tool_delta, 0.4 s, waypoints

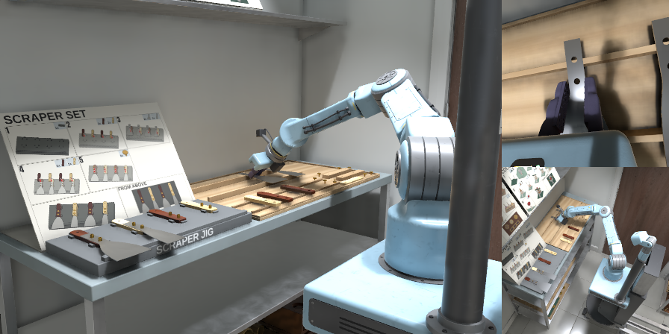R 21 329 1512, -54 71 45, 64 1 76, 21. Base. Camera 363, 0 20 98, 100 0 0

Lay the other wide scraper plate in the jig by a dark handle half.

R501499500500500500479
